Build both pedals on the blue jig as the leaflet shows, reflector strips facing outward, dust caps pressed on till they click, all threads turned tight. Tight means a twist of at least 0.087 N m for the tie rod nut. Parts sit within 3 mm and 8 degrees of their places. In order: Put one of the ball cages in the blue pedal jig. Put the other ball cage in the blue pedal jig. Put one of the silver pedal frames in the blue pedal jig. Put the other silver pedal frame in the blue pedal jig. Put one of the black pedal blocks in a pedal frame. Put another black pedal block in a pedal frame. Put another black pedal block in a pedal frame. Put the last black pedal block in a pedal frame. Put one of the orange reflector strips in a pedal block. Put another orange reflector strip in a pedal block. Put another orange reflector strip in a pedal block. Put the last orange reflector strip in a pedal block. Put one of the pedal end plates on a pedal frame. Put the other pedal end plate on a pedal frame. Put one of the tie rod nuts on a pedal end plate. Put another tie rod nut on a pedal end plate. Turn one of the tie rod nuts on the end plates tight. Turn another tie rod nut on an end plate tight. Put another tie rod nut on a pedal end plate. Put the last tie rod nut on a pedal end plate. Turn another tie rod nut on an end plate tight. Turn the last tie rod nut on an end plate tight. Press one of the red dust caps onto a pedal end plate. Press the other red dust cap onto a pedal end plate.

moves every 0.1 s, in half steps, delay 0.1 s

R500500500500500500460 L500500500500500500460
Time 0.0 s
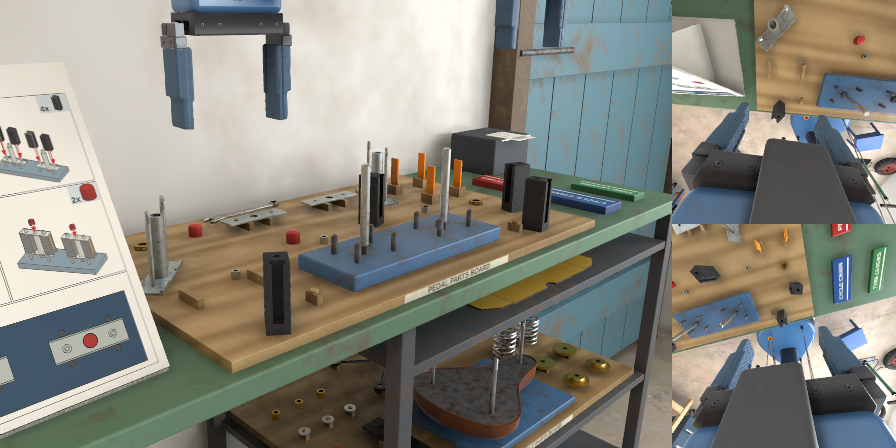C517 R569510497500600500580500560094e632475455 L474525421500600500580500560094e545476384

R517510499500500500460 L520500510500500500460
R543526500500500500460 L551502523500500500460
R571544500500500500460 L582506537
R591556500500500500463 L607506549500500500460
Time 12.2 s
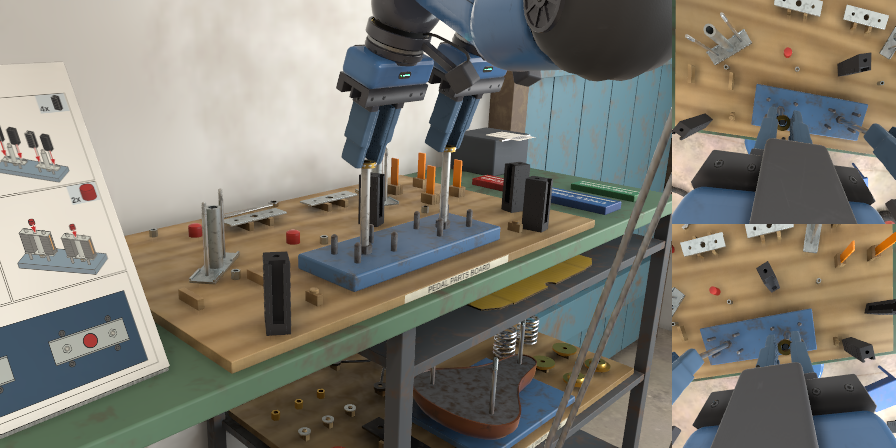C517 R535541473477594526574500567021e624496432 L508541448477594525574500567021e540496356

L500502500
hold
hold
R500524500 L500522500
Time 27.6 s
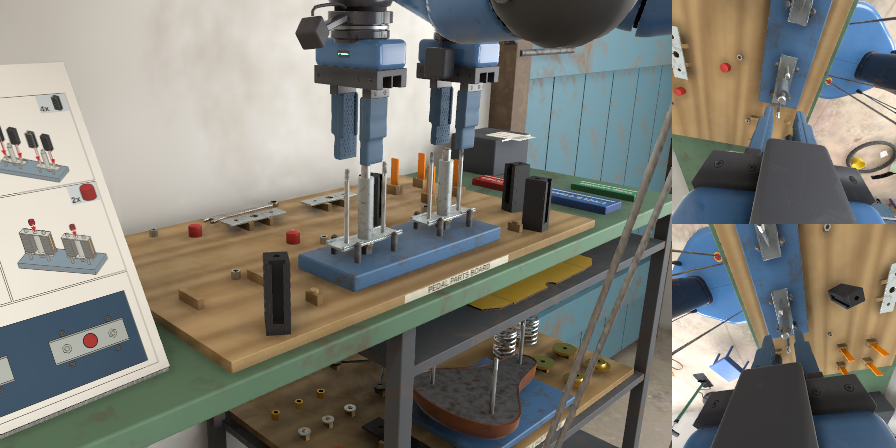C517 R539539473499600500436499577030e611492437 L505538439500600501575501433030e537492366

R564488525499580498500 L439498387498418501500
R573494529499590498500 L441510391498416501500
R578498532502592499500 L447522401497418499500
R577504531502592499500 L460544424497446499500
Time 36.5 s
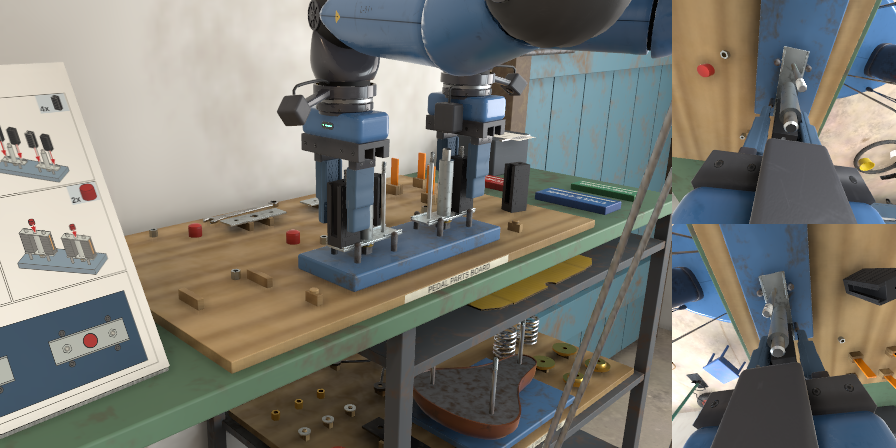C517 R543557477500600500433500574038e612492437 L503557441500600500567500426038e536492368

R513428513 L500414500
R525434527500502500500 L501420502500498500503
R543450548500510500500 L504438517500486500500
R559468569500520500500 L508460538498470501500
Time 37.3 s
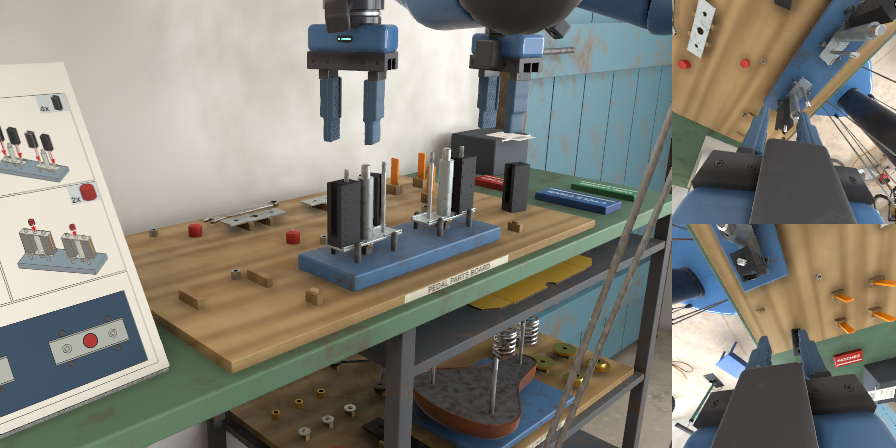C517 R562539499499600500447500585041e614492439 L506535455500600499595500470041e533490379

R549534557502514499500 L520498590502400499500
R533546536 L520498590502400499500
R516548518 L520498590501400502500
R506542506 L519500588501402502500
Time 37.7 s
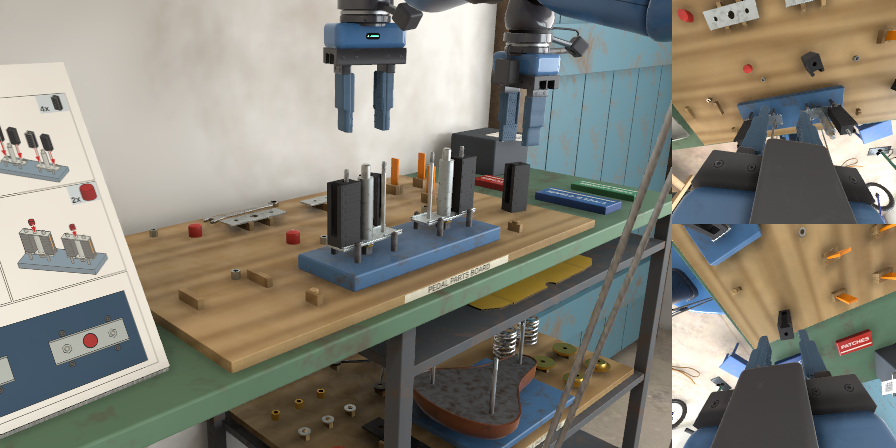C517 R571547510499600499455500589041e614492442 L510535475500600499590500544041e530485396

R501524502 L516504573502412499500
L513510556502430499500
L507524533502460499500
L504538517
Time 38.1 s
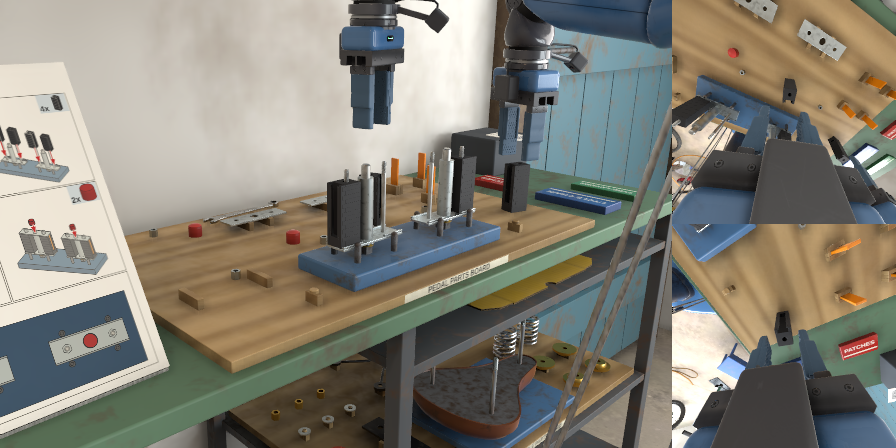C517 R572552511500600500454500589041e614492442 L513537490500600499550500587041e529476411

L501548504
L498546501501500502500
L499530498
hold
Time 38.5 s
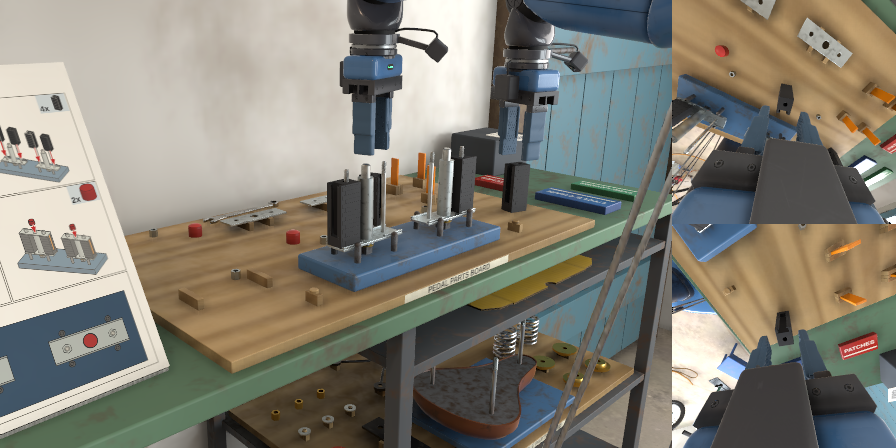C517 R572552511500600500454500589041e614492442 L514547491500600500548500588041e529474414

hold
hold
hold
L500500500
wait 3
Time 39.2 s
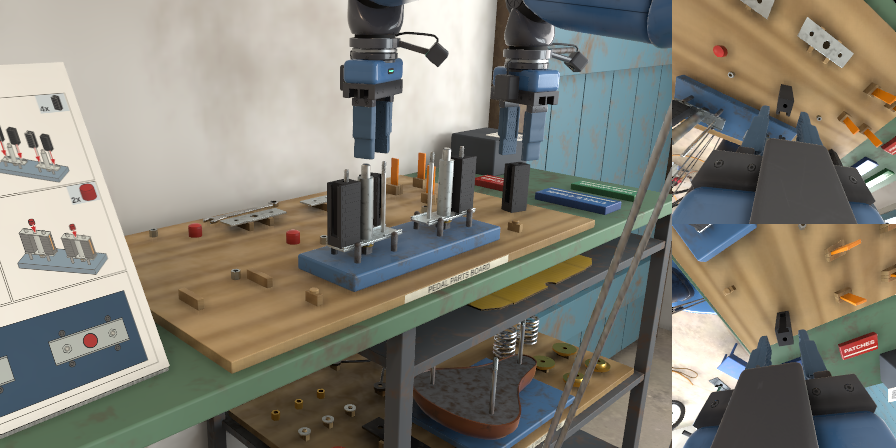C517 R572552511500600500454500589041e614492442 L514547491500600500548500588041e529474414

R500522500 L500520500
R500544500 L501544502500502500500
R500554500 L501554502500504500500
R500554500 L502552503502504499500
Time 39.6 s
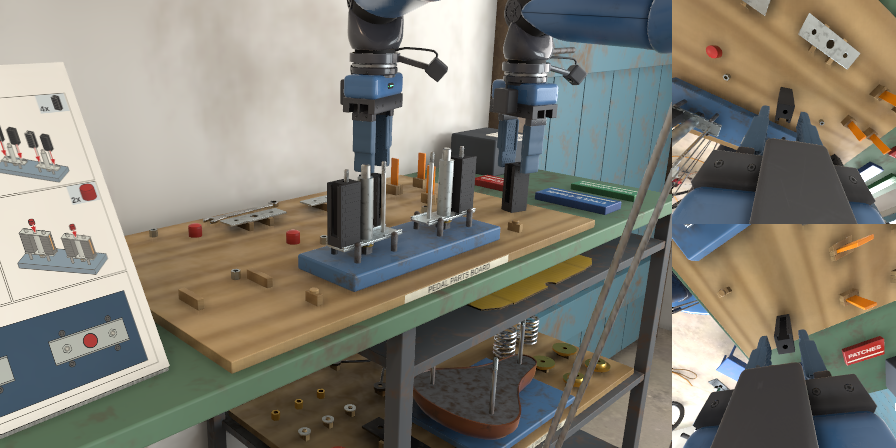C517 R572558511500600500455500589041e613491443 L514554492500600500549500587041e529473416

R500546500 L501546502
R500534500 L500534500500502500500
R502518499 L500516500
L502504499
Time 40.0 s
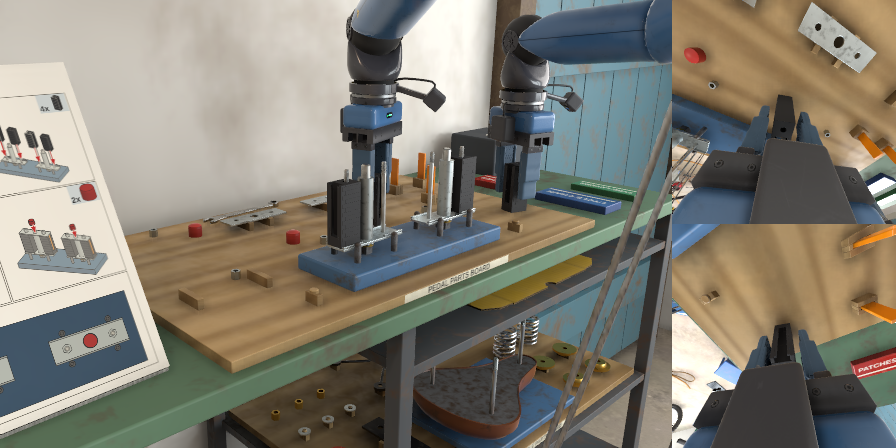C517 R571568511500600500454500589041e613491444 L514563492500600500550500586041e527468422

hold
R500498500500498500477 L502500499500500500477
hold
R500500500500500500500
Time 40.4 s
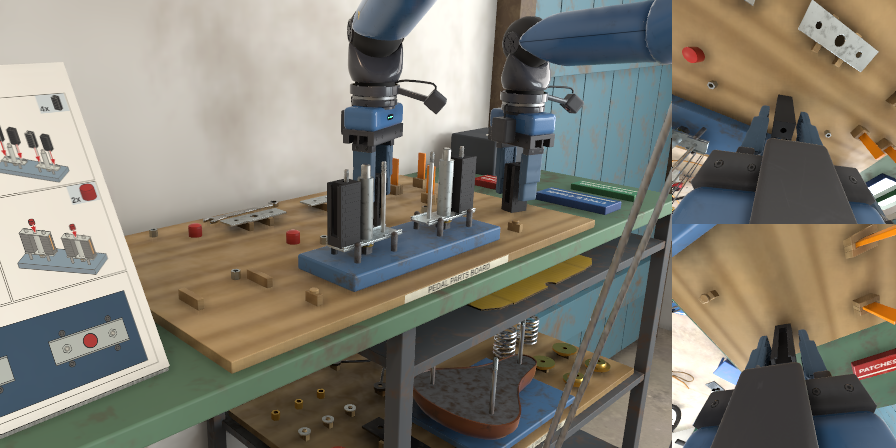C517 R572568511500600500454500589041e613491444 L514563492500600500550500586041e527467422

hold
hold
hold
hold
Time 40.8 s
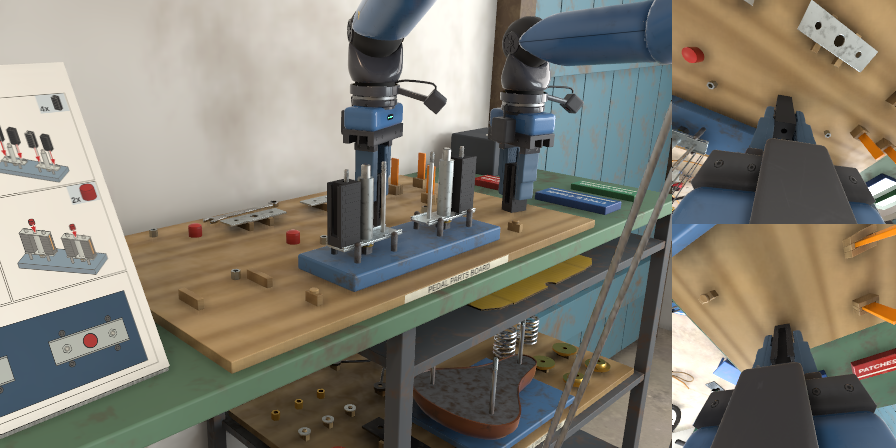C517 R572568511500600500454500589027e613491444 L514563492500600500550500586028e527467422

hold
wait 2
L498478489
L496456479
L495446467500486500500
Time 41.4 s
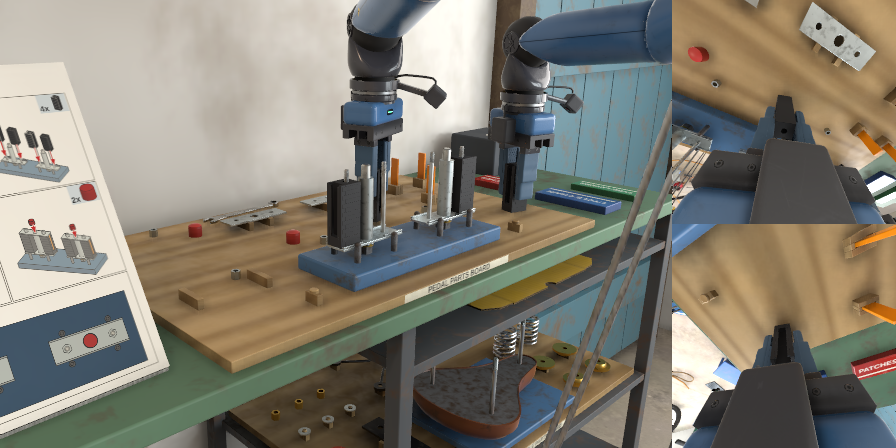C517 R572568511500600500454500589027e613491444 L514560491500600500550500586027e528470420

L497442454500454500500
L495436441500426500500
L493430431499414498500
L493430423499410498500
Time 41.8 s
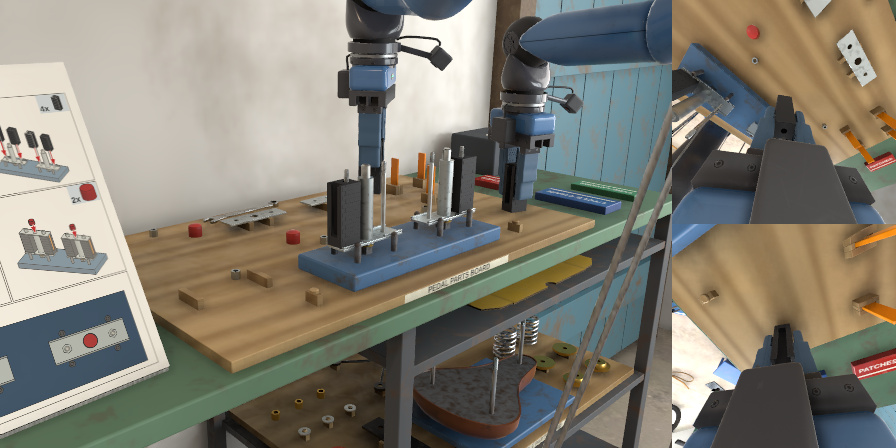C517 R572568511500600500454500589027e613491444 L513546480500600501513499599027e530481404

L492432422497410499500
L492438426497412499500
L493450438497422499500
L495464448498440501500
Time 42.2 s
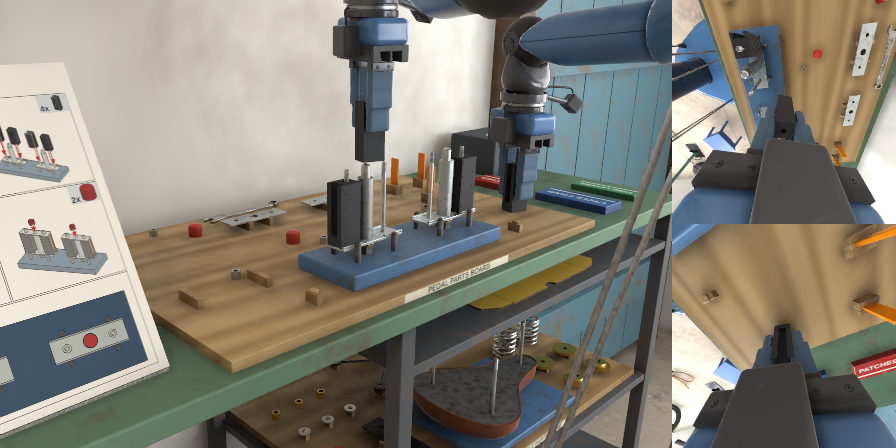C517 R572568511500600500454500589027e613491444 L511531462501600501444500583027e532488386

L497480462498468501500
L497492473
L498496487
hold
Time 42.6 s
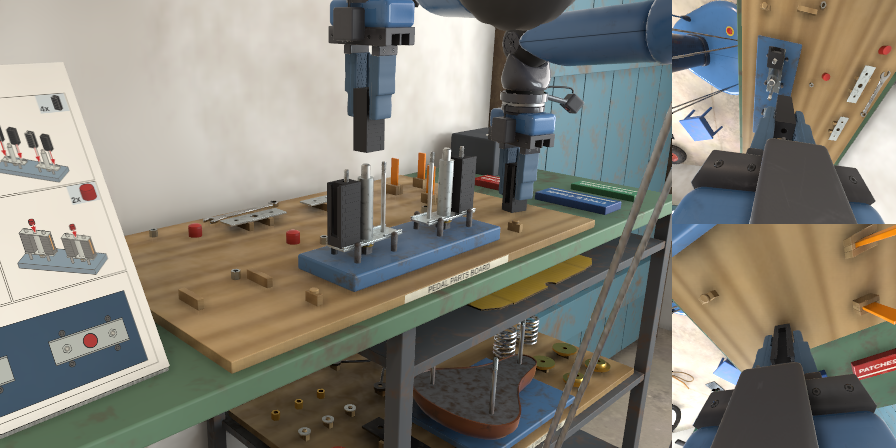C517 R572568511500600500454500589027e613491444 L510529456500600500433500574027e533489382

hold
hold
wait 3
L512502492
L523504485
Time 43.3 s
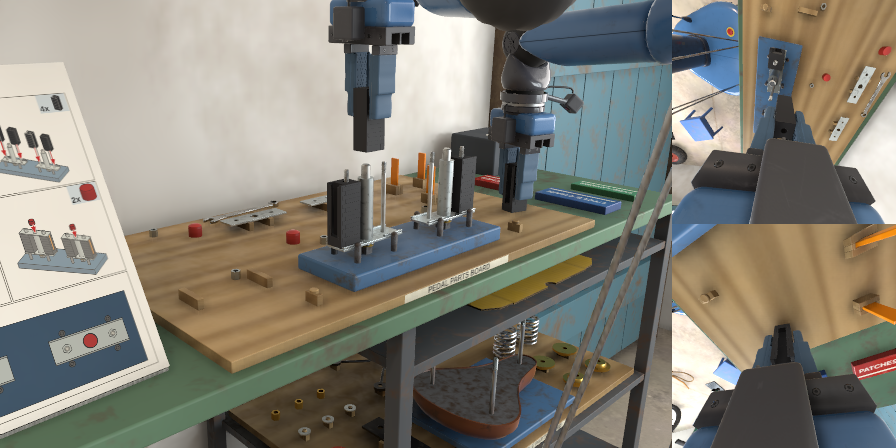C517 R572568511500600500454500589027e613491444 L511528456500600500433500574027e533489382

L526506481
L522504483
L513504491
L503508498
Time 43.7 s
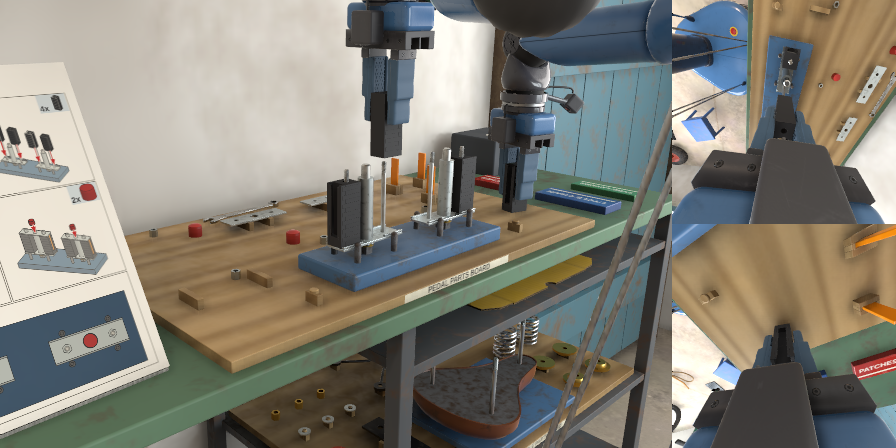C517 R572568511500600500454500589027e613491444 L516530452500600500433500575027e535491377

L500508500
L500508500
L500510500
L499512498
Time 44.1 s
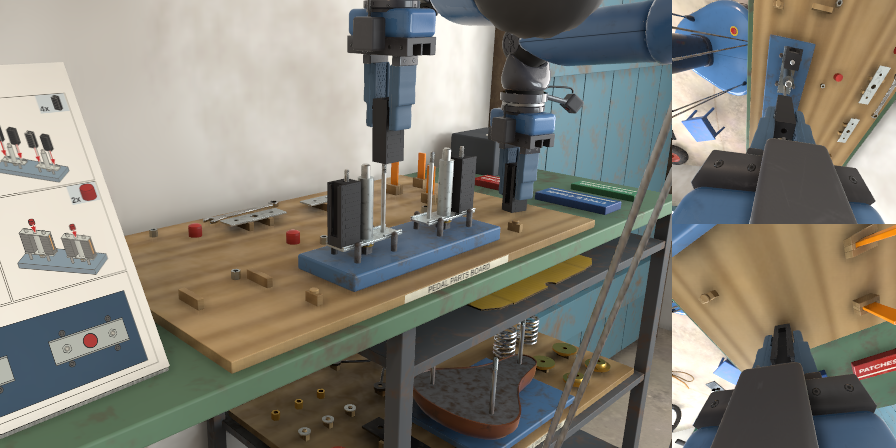C517 R572568511500600500454500589027e613491444 L516531453500600500433500575027e535491377

L499512498
R498500501
hold
hold
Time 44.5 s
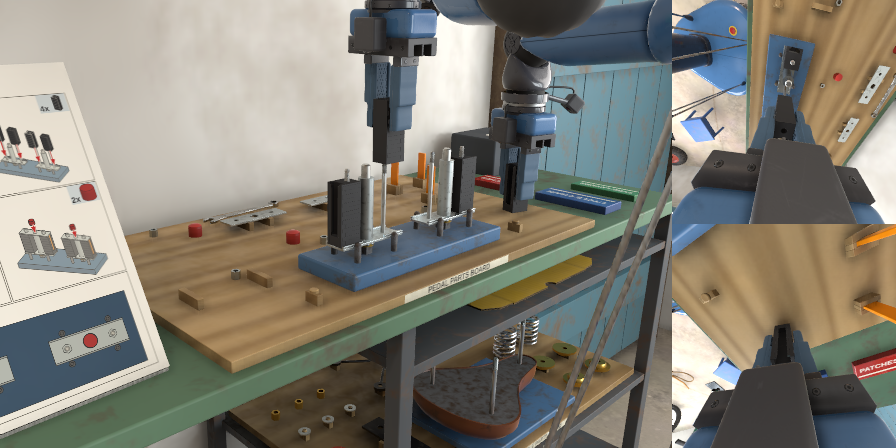C517 R572568510500600500454500589027e613491444 L516531453500600500433499575027e535491377

L495488496
L493468493
L487466492
L483480489
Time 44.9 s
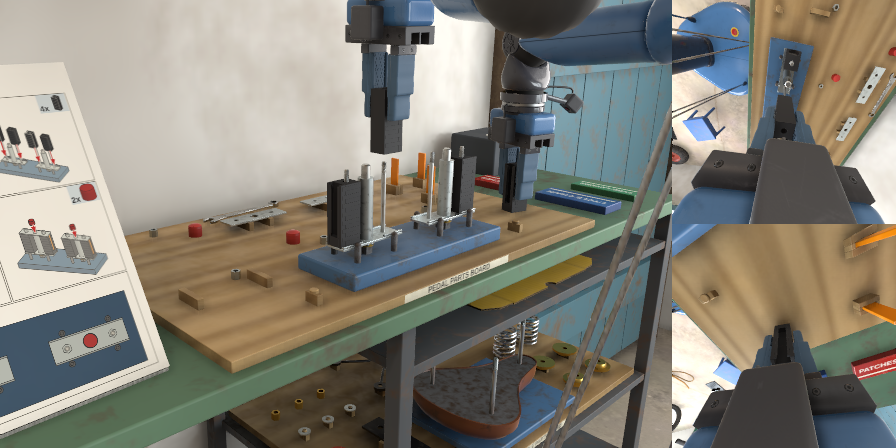C517 R572568511500600500454500589027e613491444 L515527452500600500433500575027e535491377

L485502488
L492518491
L497516495
hold
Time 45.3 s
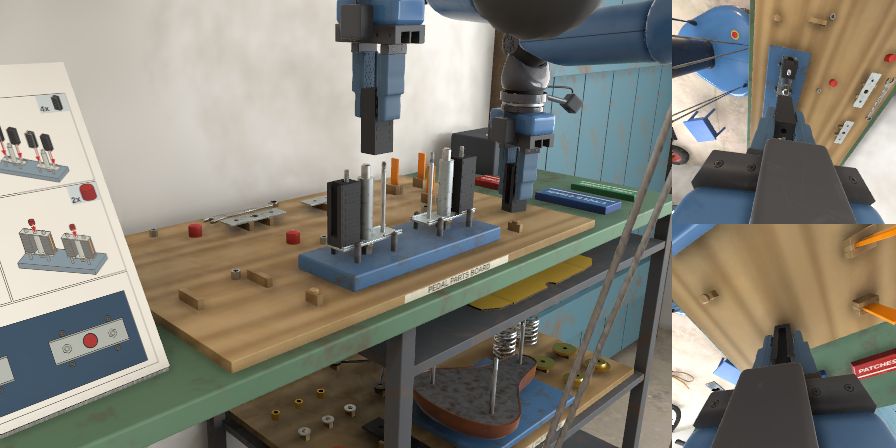C517 R572568511500600500454500589027e613491444 L512528449500600500433500575027e535491376

hold
L500500500
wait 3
L515502512
L526506521
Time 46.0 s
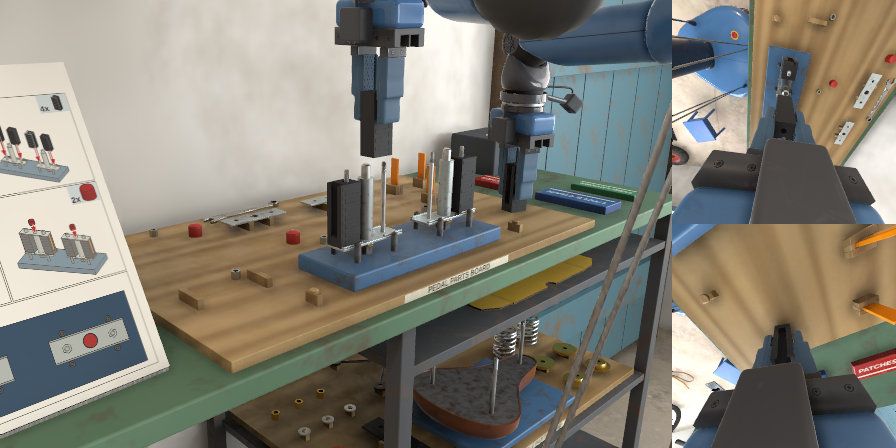C517 R572568511500600500454500589027e613491444 L512529450500600500433500574027e535491376

L518506517
L506506506
L500508500502500499500
L499508498
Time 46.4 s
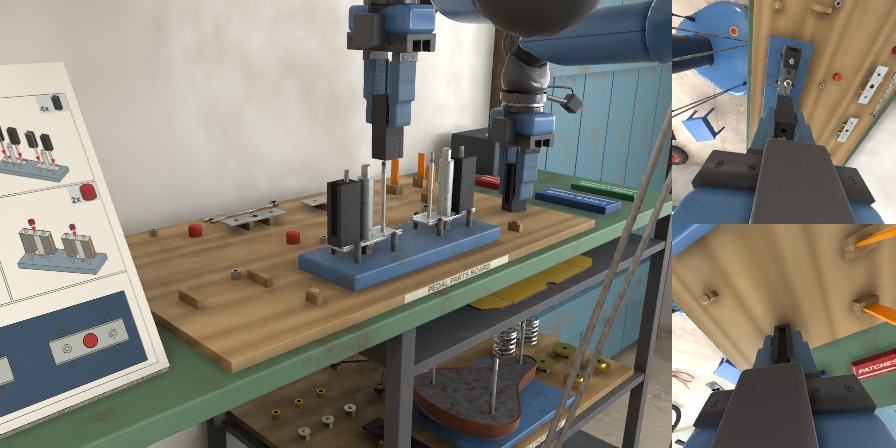C517 R572568511500600500454500589027e613491444 L516531453500600500433500575027e535491377

L500508500
L500510500
L502508499
hold
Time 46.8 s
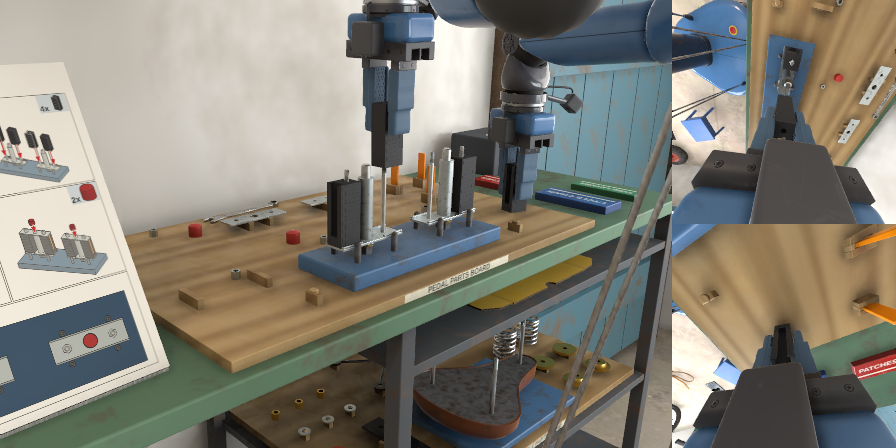C517 R572568511500600500454500589027e613491444 L516533452500600500433500575027e535491377

hold
L500520500
L500540500
L500550500
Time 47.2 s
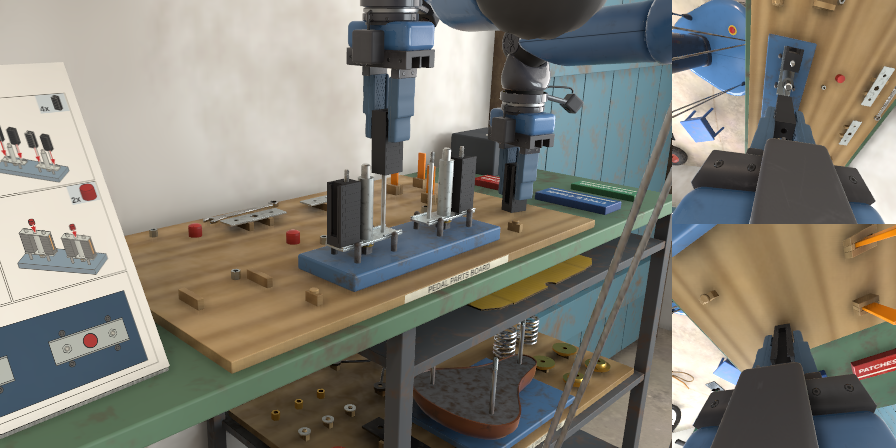C517 R572568511500600500454500589027e613491444 L516536453500600500433500575027e535491376

L502550499
L501550497
L501548497
L500542500
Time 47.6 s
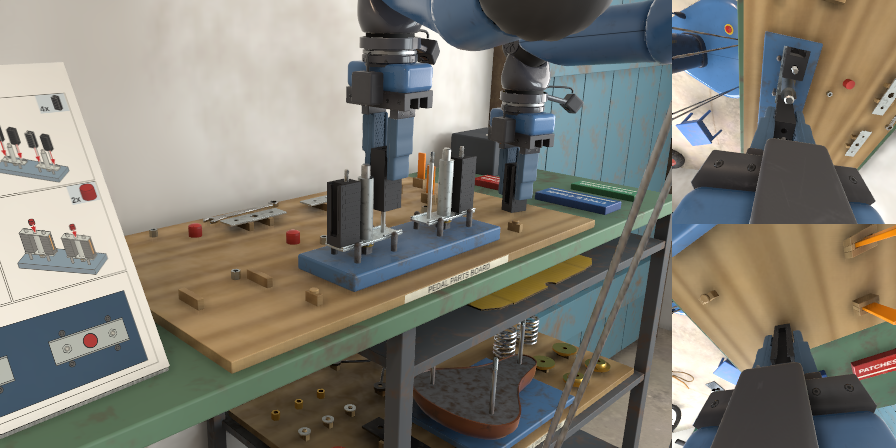C517 R572568511500600500454500589027e613491444 L516549452500600501433499575027e536491375

L502534499500500500511
L502518499
hold
L500500500
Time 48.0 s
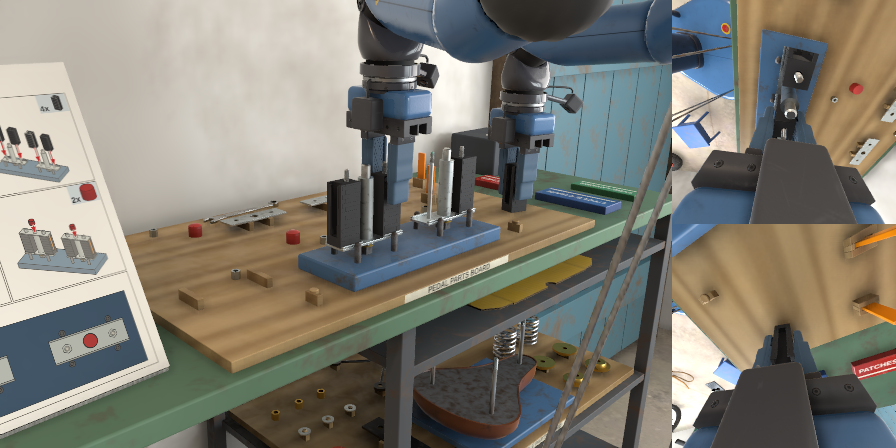C517 R572568511500600500454500589027e613491444 L516553452500600501433499575036e536491374

hold
hold
hold
hold
R500466500 L500466500
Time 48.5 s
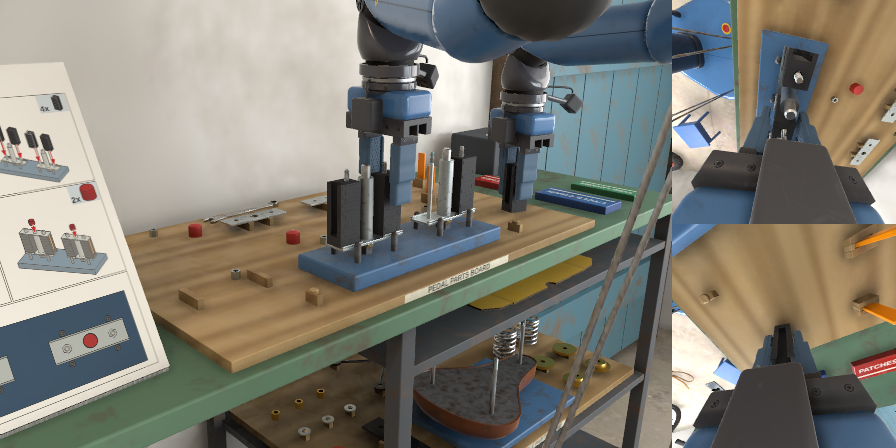C517 R572568511500600500454500589027e613491444 L516553452500600501433499575038e536491375

R500428500 L496432498
R500400500 L479424490
R498386497 L458434480
R486388485 L430454469
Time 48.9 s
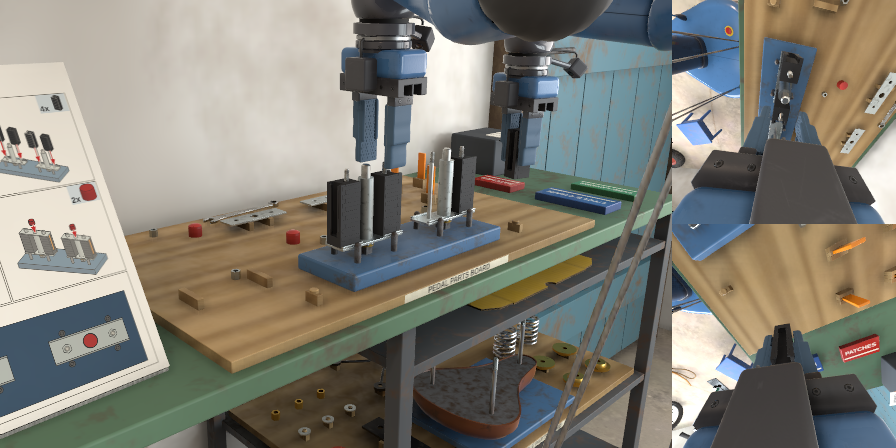C517 R572551511499600501454499589027e614492442 L513540451500600501433499575038e535491374

R469402470 L406478461
R446426449499492498500 L404506460
R427450433499484498500 L415530465
R415474421498484501500 L440556474
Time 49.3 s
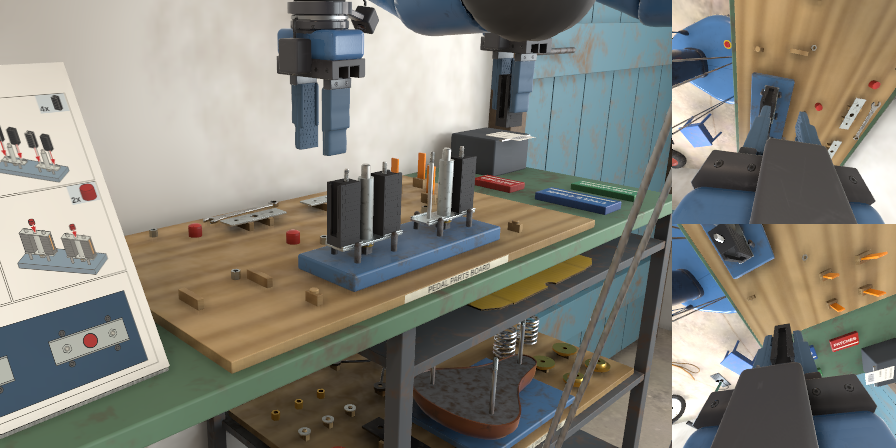C517 R561531500501600501449500586027e612491442 L491539442501600501433500575038e532491374

R412490416498484501500 L467570486
R411498415498484501500 L488566493
R411502415498484501500 L498550497
R415504417498484501500 L500526500
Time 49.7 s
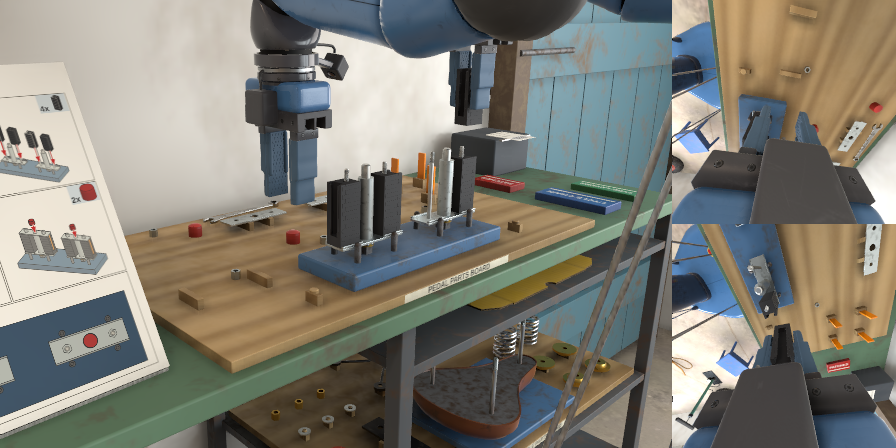C517 R544530484500600501440500580027e609491441 L487551440500600501433500575038e531491373

R420508425498484501500 L500508500
R440514444
R462518463
R482512480
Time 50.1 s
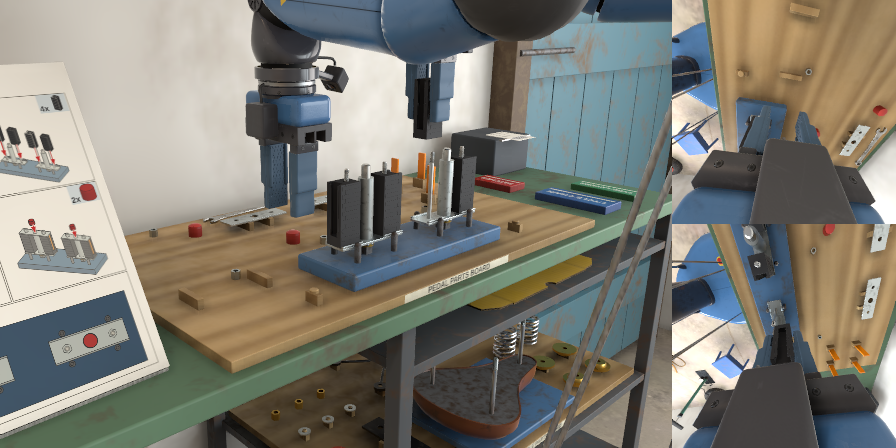C517 R529532470501600500434500575027e602490441 L487553440500600501433500575038e531491373

hold
hold
hold
L500500500
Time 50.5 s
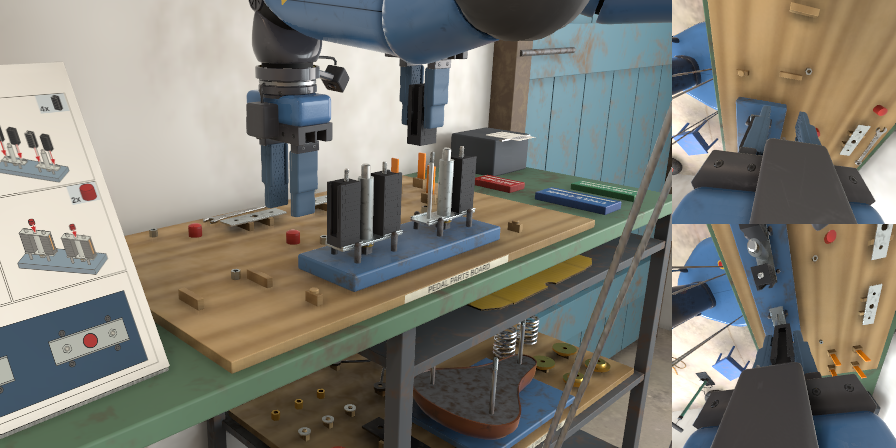C517 R528533469500600500434500575027e601490440 L487553440500600501433499575038e531491373

hold
hold
hold
R511502491500496500500
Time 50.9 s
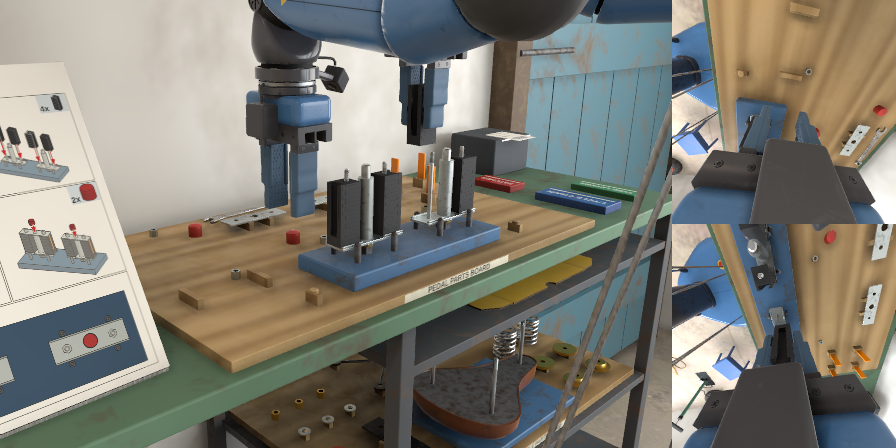C517 R528533469500600500434500575027e601490440 L487553440500600501433499575038e531491373

R519506481500494500500
R515508483
R507506493
R500506500
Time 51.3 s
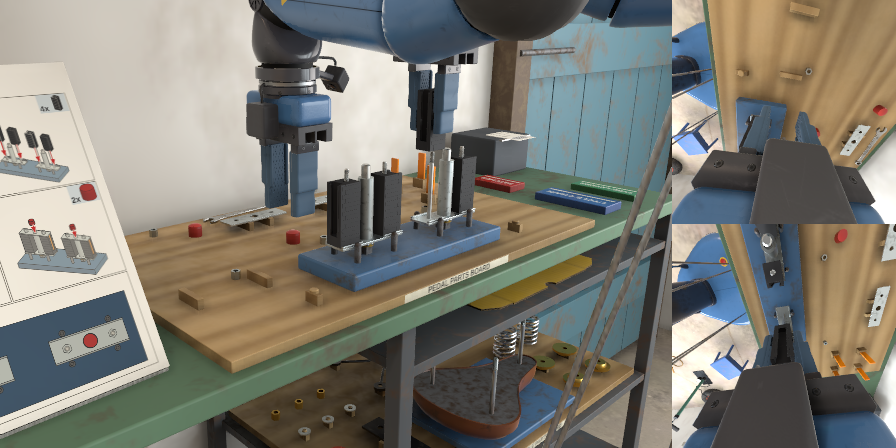C517 R531535466500600500432500573027e604491439 L487553440500600501433499575038e531491373

R498508501
R498510501
R500510500
R502506499
